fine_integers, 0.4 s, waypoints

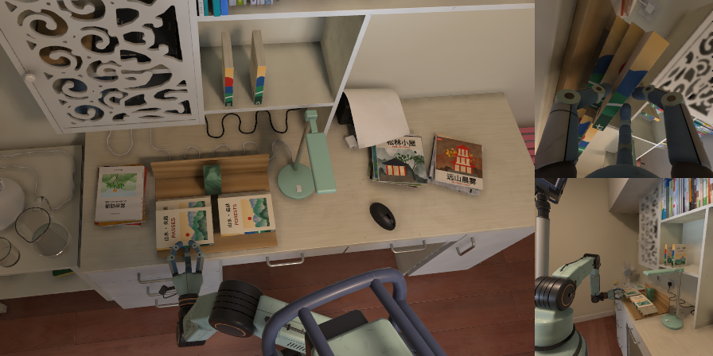R 479 340 85, 97 -25 0, 0 1 100, 29, tips 0 -28 146, 16 13 144, -16 12 144. Base. Camera 33 375 1457, 38 -23 -90, -37 -92 8
47934,33980,8538,13136,10254,10081,2917,0,-2776,14631,1563,1260,14445,-1569,1227,14431,0,0,0

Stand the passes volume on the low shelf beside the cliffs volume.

48283,33927,8532,13139,10248,10080,4482,0,-3086,14631,2628,1504,14664,-2570,1574,14582,1,25,-2
